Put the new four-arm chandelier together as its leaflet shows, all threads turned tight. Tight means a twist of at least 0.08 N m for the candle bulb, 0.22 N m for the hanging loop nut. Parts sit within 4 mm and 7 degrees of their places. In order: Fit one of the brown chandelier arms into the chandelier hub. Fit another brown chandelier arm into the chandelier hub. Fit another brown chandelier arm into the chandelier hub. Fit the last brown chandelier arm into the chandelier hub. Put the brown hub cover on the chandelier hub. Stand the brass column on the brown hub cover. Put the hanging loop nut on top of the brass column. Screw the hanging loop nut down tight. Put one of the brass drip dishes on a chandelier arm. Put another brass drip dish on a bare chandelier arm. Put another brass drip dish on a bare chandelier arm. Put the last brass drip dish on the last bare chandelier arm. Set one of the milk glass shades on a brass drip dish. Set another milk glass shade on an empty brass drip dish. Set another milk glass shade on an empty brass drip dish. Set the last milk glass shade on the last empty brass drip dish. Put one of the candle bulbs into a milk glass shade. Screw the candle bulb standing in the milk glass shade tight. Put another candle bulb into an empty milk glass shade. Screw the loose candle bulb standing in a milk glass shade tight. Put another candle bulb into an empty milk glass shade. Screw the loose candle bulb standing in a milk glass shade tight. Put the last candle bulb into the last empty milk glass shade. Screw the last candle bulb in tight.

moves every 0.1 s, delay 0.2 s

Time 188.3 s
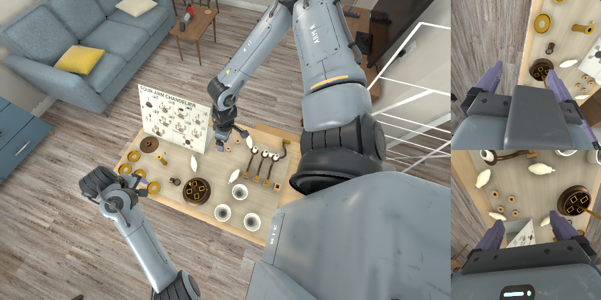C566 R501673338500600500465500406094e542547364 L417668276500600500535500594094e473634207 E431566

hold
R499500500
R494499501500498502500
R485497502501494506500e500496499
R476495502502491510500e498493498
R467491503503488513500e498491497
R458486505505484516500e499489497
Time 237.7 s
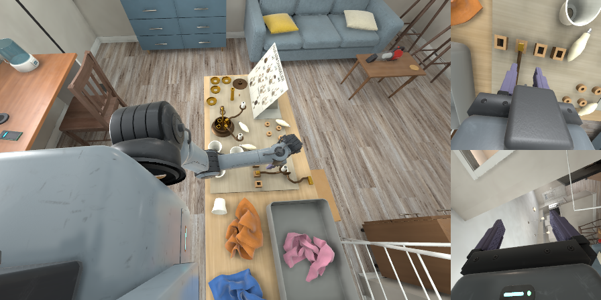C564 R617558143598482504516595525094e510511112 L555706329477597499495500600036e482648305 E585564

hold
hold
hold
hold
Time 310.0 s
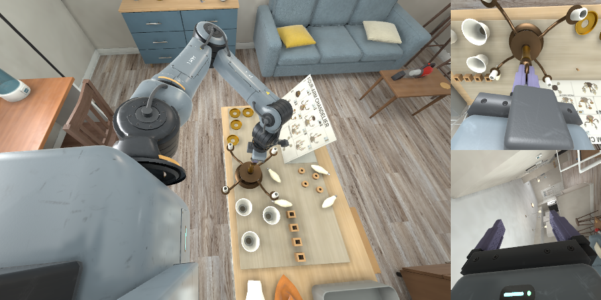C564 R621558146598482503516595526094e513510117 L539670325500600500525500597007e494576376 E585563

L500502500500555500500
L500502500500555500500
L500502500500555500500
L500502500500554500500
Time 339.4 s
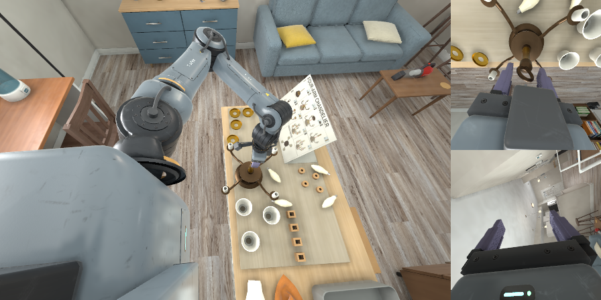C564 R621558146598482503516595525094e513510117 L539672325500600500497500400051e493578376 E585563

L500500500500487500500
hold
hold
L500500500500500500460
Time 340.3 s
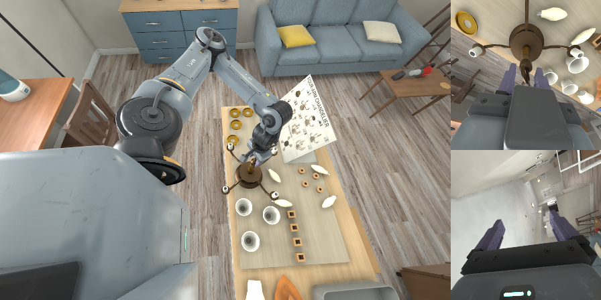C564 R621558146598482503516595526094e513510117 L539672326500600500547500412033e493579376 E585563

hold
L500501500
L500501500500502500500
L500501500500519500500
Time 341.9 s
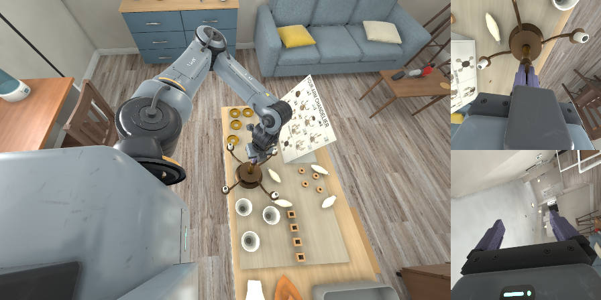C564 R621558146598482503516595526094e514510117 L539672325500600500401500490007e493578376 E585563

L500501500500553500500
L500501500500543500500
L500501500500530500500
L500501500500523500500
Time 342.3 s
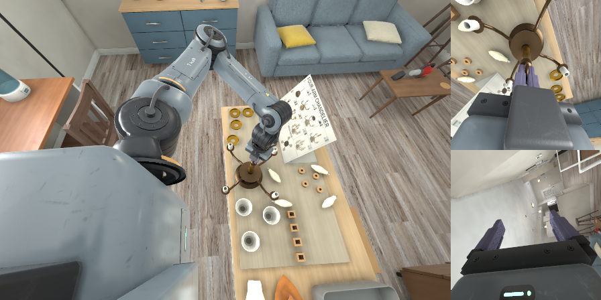C564 R621558146598482503517595526094e513510117 L539672325500600500425500566007e494577376 E585563

L500501500500521500500
L500501500500520500500
L500501500500520500500
L500501500500517500500
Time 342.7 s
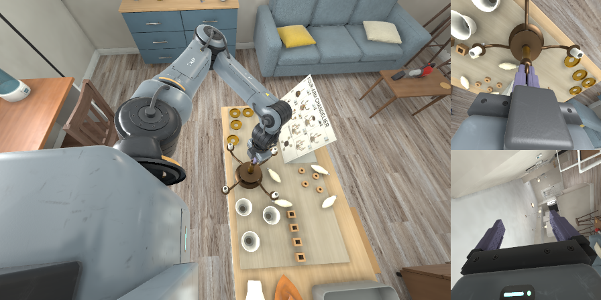C564 R621558146598482503517595526094e513510117 L539672325500600500456500590007e493578376 E585563

L500501500500511500500e502496500
L500501500500508500500
L500501500500508500500
L500501500500508500500
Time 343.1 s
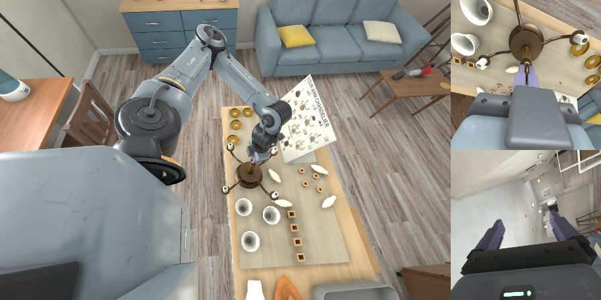C564 R621558146598482503516595525094e514510117 L539672325500600500478500598007e494577376 E585563

L500501500500508500500
L500501500500508500500
L500501500500507500500
L500501500500507500500
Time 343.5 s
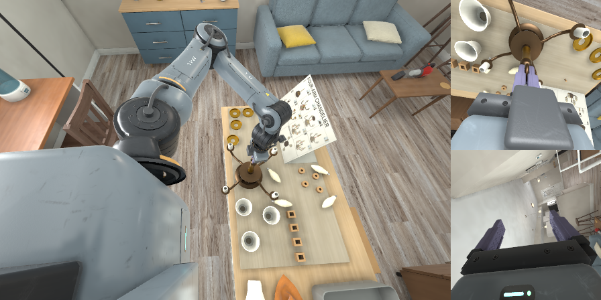C564 R621558146598482503516595526094e514510117 L539672325500600500489500599007e494577376 E585563

L500501500500508500500
L500501500500508500500
L500501500500508500500
L500501500500508500500
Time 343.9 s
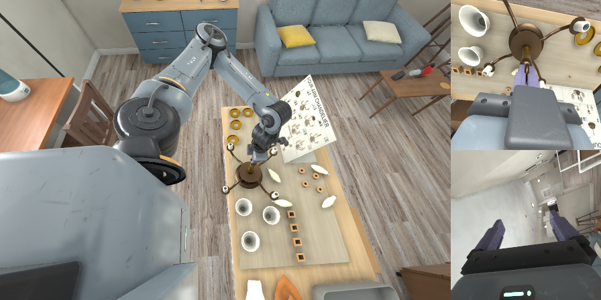C564 R621558146598482503516595526094e514510117 L539672325500600500498500600007e494577376 E585563

L500501500500508500500
L500501500500509500500
L500501500500509500500
L500501500500508500500
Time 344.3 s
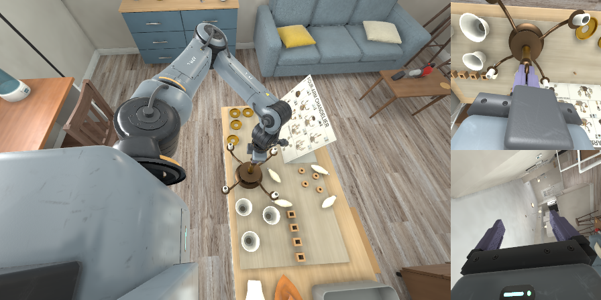C564 R621558146598482503516595526094e514510117 L539672325500600500508500600007e494577376 E585563

L500501500500508500500
L500501500500513500500
L500501500500519500500
L500500500500499500500
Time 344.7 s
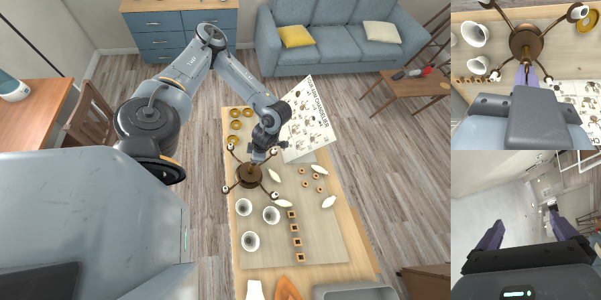C564 R621558146598482503516595526094e514510117 L539672325500600500519500598007e494577376 E585563

hold
hold
hold
hold
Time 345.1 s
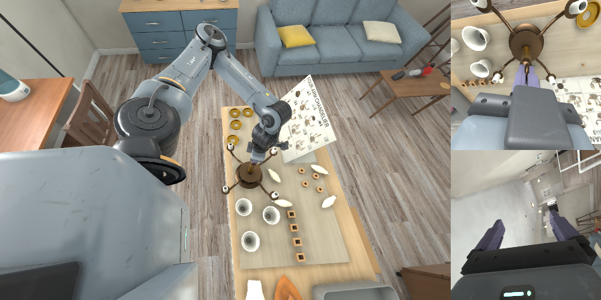C564 R621558146598482503516595526094e514510117 L539672325500600500525500597007e494577376 E585563

L500500500500509500500
L500500500500518500500
L500500500500516500500
hold
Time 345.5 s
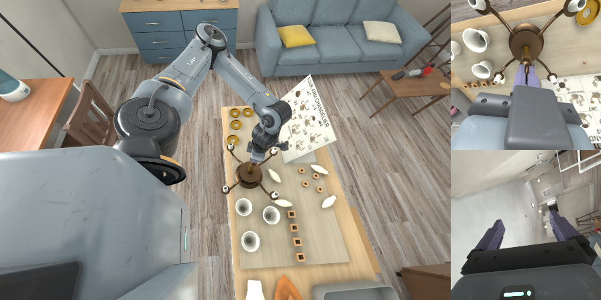C564 R621558146598482503516595525094e514510117 L539672325500600500532500595007e494577376 E585563

hold
L500500500500502500540
L500500500500502500540
L500500500500502500540
L500500500500502500540
L500500500500502500539
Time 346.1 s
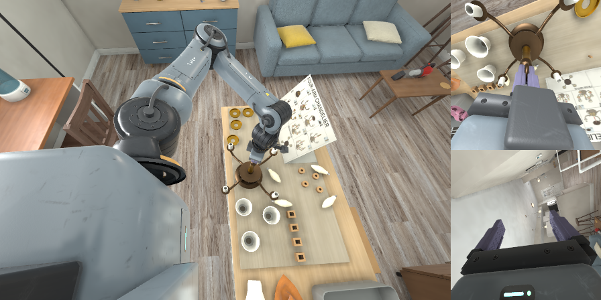C564 R621558146598482503516595525094e514510117 L539672325500600500540500592007e494577376 E585563

hold
hold
hold
hold
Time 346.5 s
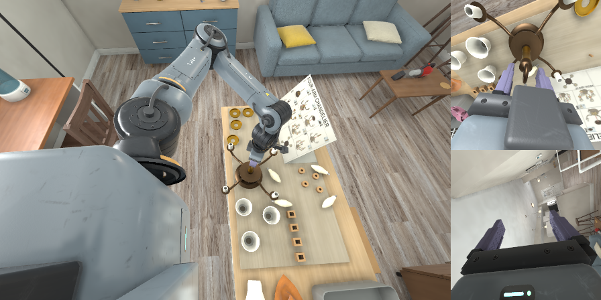C564 R621558146598482503516595526094e514510117 L539672325500600500541500591047e494577376 E585563

hold
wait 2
L498486504500500500540
L496475510500500500540
L490486527500501500540
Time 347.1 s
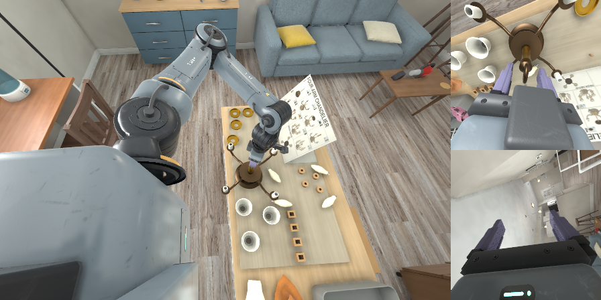C564 R621558146598482503516595526094e514510117 L539672325500600500542500591052e494577376 E585563

L483506542500502501540
L480520549500504501539
L481527550500507500500
L480531549500509499500
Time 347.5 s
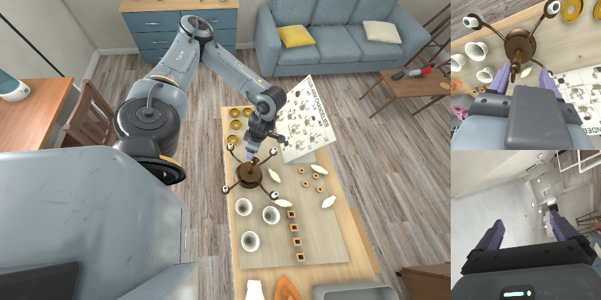C564 R621558146598482503516595525094e513510117 L535667337500600500543500590069e482572379 E585563

L480531549500510499500
L481531549500510500500
L482533547500510500500
L484535540501508499500
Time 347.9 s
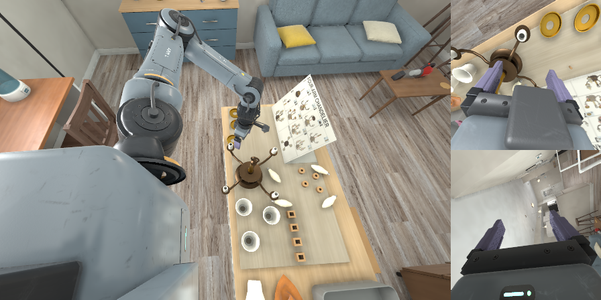C564 R621558146598482503516595526094e514510117 L526680358500600499554501584093e469570380 E585563

L487537533501506499500
L491536523
L494534515500501500500
L497529508
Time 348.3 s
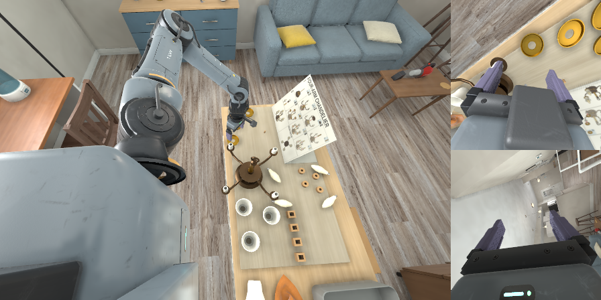C564 R621558146598482503516595525094e514510117 L519696377500600500564500577093e469571380 E585563

L499524503
L500513501
L500504500
hold
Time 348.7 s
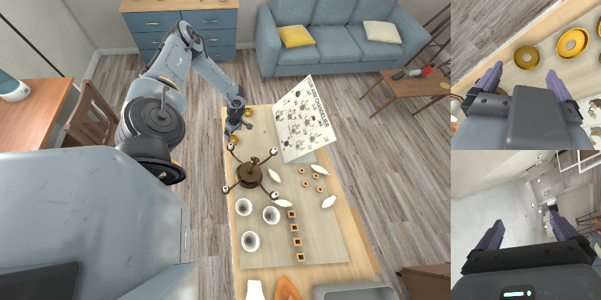C564 R621558146598482503516595525094e514510117 L518709381500600500565500576093e475578379 E585563

hold
L501512500e511505499
L501525501500501500500e519513496
L503528500
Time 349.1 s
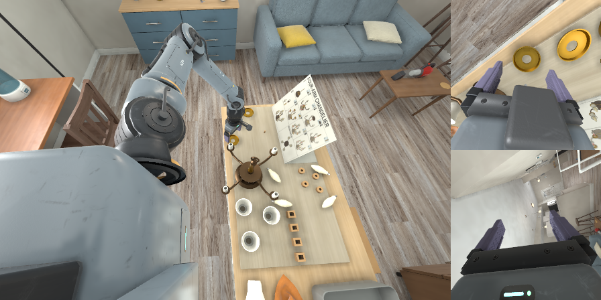C564 R621558146598482503516595525094e514510117 L518710381500600500565500576093e476578379 E585563

L499527499
L500522500
L500516501
L500509500
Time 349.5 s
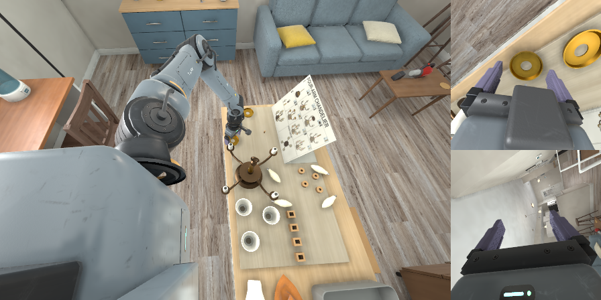C564 R621564142598482504516595526094e515516111 L514727376500600500564501577093e480591371 E585563

hold
hold
hold
hold
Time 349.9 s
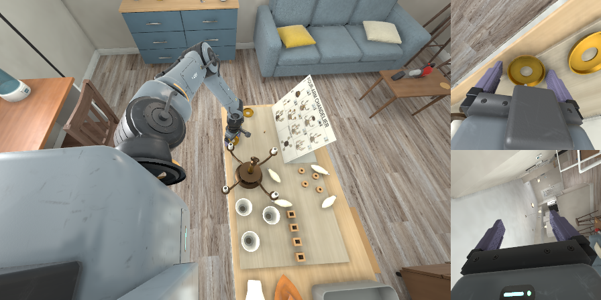C564 R621558146598482503516595526094e514511117 L518726381500600500566500576093e486589376 E585563

L500500500500500500460
L500500500500500500460
L500500500500500500460
hold
L500500500500500500460
L500500500500500500460
L500498500500500500490
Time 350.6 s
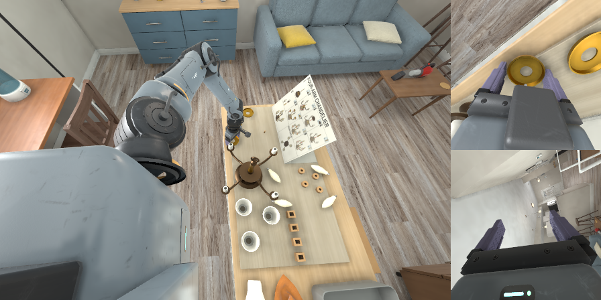C564 R621558146598482503516595526094e514511117 L518726381500600500566500576074e486589376 E585563

L500486500500500500490
L500472501500500500490
L500458502500501500500
L499450499500503500500
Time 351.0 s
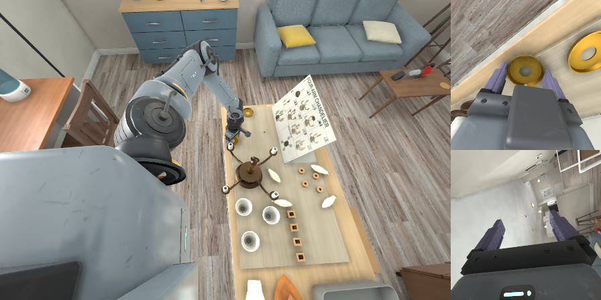C564 R621558146598482503516595525094e514511117 L518724381500600500566500576073e484587377 E585563

L498448492500507500500
L497450483499511500500
L495461472499511500500
L494473465500509500500
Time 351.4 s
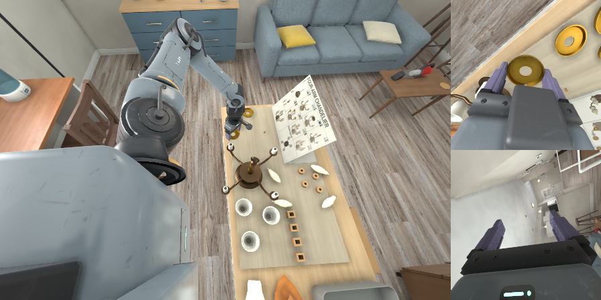C564 R621564142598482504516595526094e515516111 L514708374501600500568499573073e468579373 E585563

L494484463500506500500
L494492467
L495501475
L497507482
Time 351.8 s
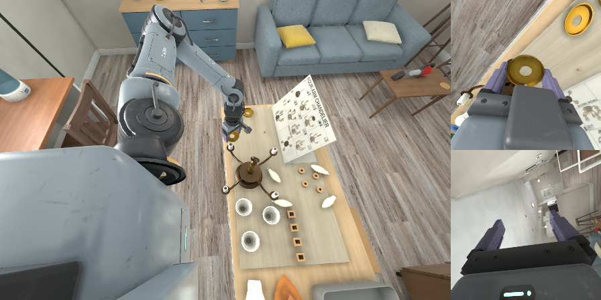C564 R621558146598482503516595525094e514511117 L515690366501600500579499562073e463568380 E585563

L498506491
L499502497
hold
hold
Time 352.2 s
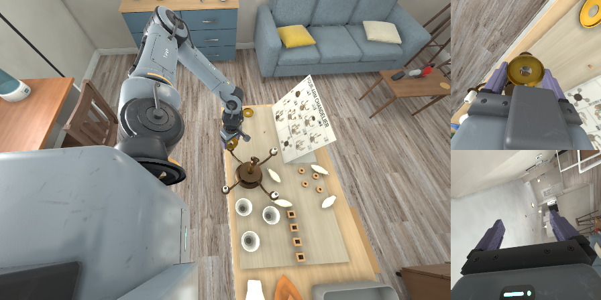C564 R621558146598482503517595525094e514511117 L513691358501600500579499562073e465569380 E585563

L500501500
L500503500
L501505500
L501505500
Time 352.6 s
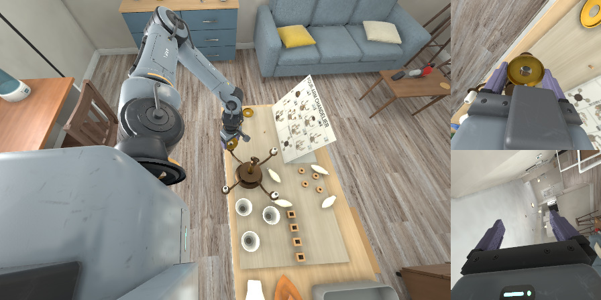C564 R621558146598482503516595526094e514511117 L513692358501600500579499562073e465569380 E585563

L500505500
L500506500
L500506500
L500505500
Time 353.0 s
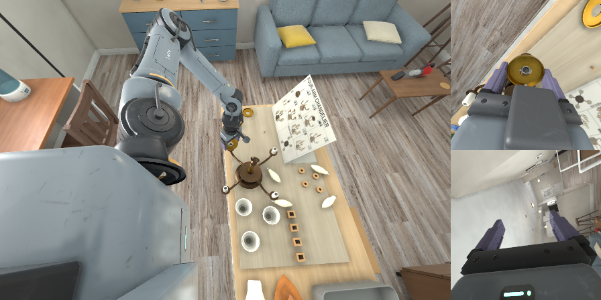C564 R621558146598482503516595526094e514511117 L513694358501600500579500562073e466570380 E585563

L500505500
L500505500
L500505500
L500506501
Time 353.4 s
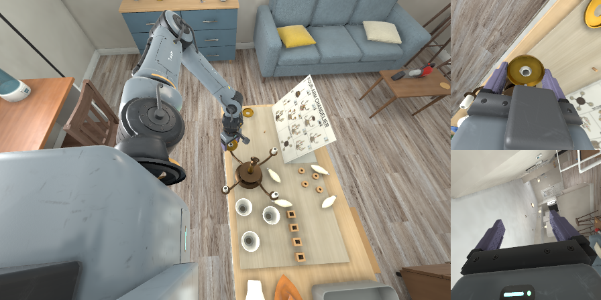C564 R621558146598482503516595526094e514511117 L514697358501600500579500562073e468571380 E585563

L500506501
L500505500
L500505499
L500505500
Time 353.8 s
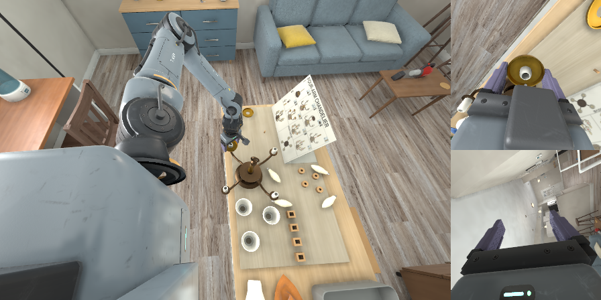C564 R621558146598482503516595526094e514511117 L514699358501600500579500562073e469572380 E585563

L500505500
L500506500
L500506500
L500505500
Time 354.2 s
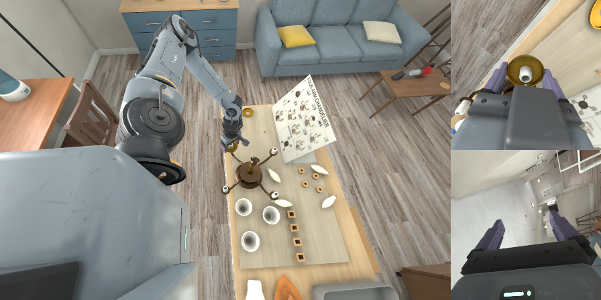C564 R621558146598482503516595526094e514511117 L514702358501600500579500562073e471573380 E585563

L500504500
L500503500
hold
hold
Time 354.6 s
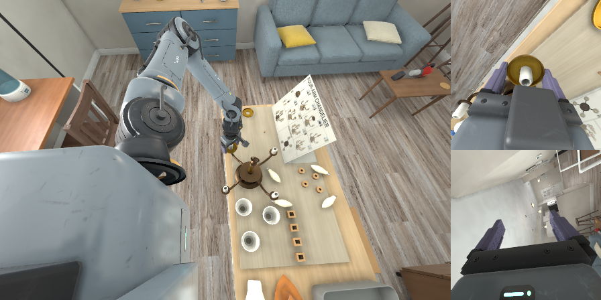C564 R621558146598482503516595526094e514511117 L513704358501600500579500562073e472575380 E585563

L500500500500500500520
hold
hold
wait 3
L500496500
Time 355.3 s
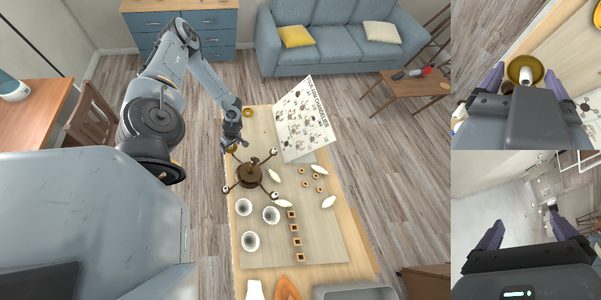C564 R621558146598482503516595526094e514511117 L513704358501600500579500562092e472575380 E585563

L500482501
L501468505500498500500
L504466519500490501500
L506473532499479501500e482489498
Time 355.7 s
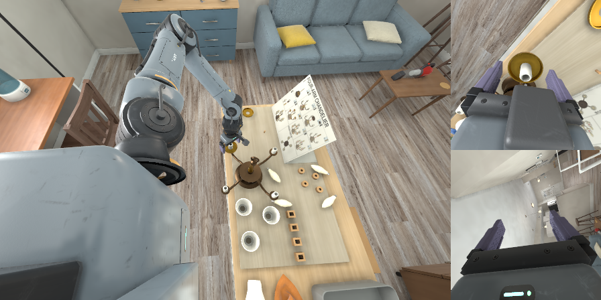C564 R621558146598482503516595525094e514511117 L514699358501600500578499562093e470573380 E585563

L507490536499466500500e491497498
L506505534500457500500
L507511529500454501500
L506511527500453501500
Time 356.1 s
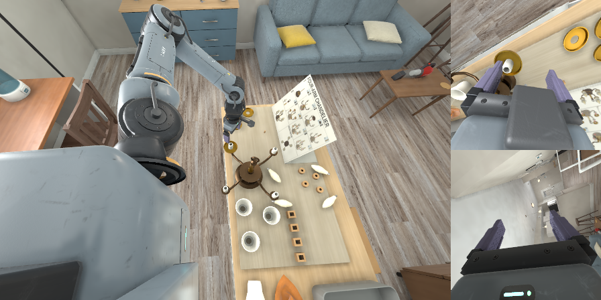C564 R621558146598482503516595526094e513510117 L516690372501600499548500588093e463568380 E585563

L505510526501452500500
L505510526501452500500
L505510527500453500500
L506510528500454500500
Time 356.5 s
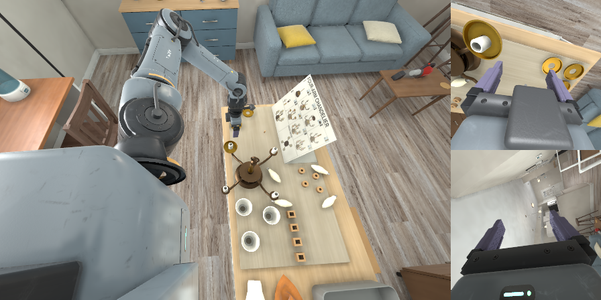C564 R621558146598482503516595526094e513510117 L519695384500600500477500597093e467570380 E585563

L506512530500456500500
L506514532501461500500
L506516534501473500500e524513498
L506519533500486500500
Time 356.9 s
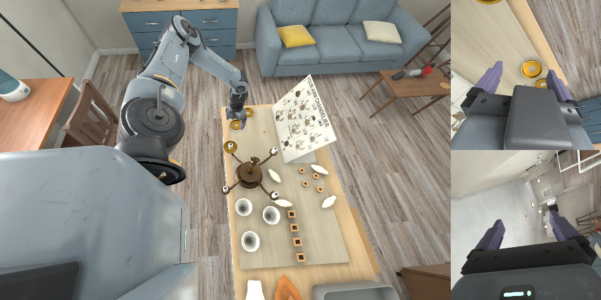C564 R621558146598482503516595526094e513510117 L521700397500600499421501561093e473574380 E585563

L507519526500495500500
L502518516
L501510508501500500500
L500503503
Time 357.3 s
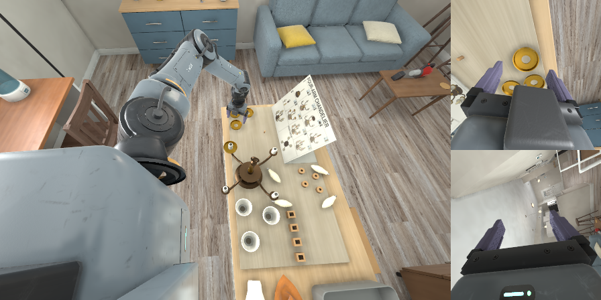C564 R621558146598482503516595526094e514511117 L524708409500600499410500544093e484581378 E585563

hold
hold
L500513499
L500526499
